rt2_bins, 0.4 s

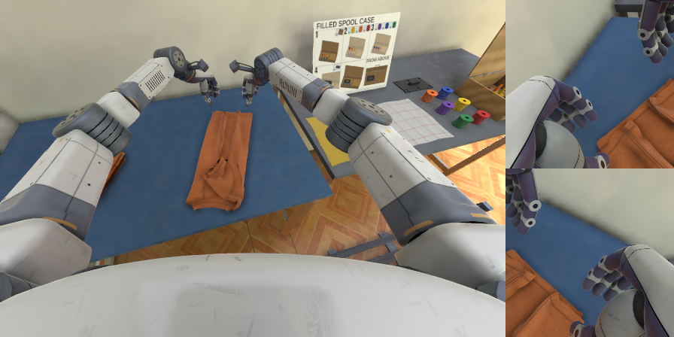R 764 26 100, -4 20 -98, 98 20 0, 38, tips 15 20 124, 21 73 125, 4 74 125, -12 74 122, -28 76 109. L 775 168 98, -7 -19 -98, -94 35 0, 39, tips 15 -20 124, 21 -74 126, 4 -74 126, -13 -74 121, -28 -76 109. Base. Head 0 57. Camera 120 0 564, 54 0 -84, 0 -100 0

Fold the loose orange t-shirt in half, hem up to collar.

0 136 129 107 128 128 128 149 128 128 128 128 128 128 128 128 128 128 128 128 128 128 128 137 125 107 128 128 128 149 128 128 128 128 128 128 128 128 128 128 128 128 128 128 128 128 128 128 128 128
